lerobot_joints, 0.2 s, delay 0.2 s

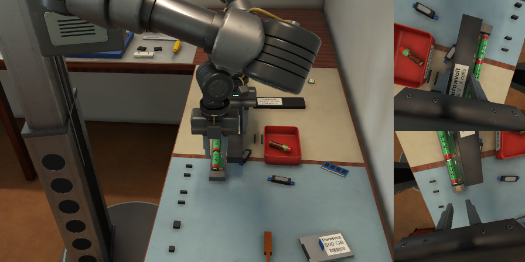R joints 76 29 -118 128 -69 -31 107, 320 -211 107, 0 0 -100, 98 -18 0, 30. L joints 65 2 -105 87 -55 -18 67, 395 -65 61, -6 -30 -95, -98 18 0, 41. Torso joints 844. Base. Camera 225 -989 779, 5 79 -61, 99 -10 -4
{"right_j1.pos": 75.9, "right_j2.pos": 28.7, "right_j3.pos": -118.5, "right_j4.pos": 128.0, "right_j5.pos": -68.7, "right_j6.pos": -31.1, "right_j7.pos": 107.0, "right_grip.pos": 27, "left_j1.pos": 65.3, "left_j2.pos": 2.3, "left_j3.pos": -105.0, "left_j4.pos": 86.9, "left_j5.pos": -54.6, "left_j6.pos": -17.8, "left_j7.pos": 67.4, "left_grip.pos": 38, "t1.pos": 843.5, "forward.pos": 0.0, "left.pos": 0.0, "turn_left.pos": 0.0}

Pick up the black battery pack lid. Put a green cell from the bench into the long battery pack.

{"right_j1.pos": 75.9, "right_j2.pos": 28.6, "right_j3.pos": -118.5, "right_j4.pos": 128.0, "right_j5.pos": -68.7, "right_j6.pos": -31.1, "right_j7.pos": 107.0, "right_grip.pos": 27, "left_j1.pos": 63.3, "left_j2.pos": 3.4, "left_j3.pos": -105.5, "left_j4.pos": 93.5, "left_j5.pos": -55.3, "left_j6.pos": -23.1, "left_j7.pos": 71.2, "left_grip.pos": 34, "t1.pos": 843.5, "forward.pos": 0.2, "left.pos": 0.0, "turn_left.pos": 0.0}
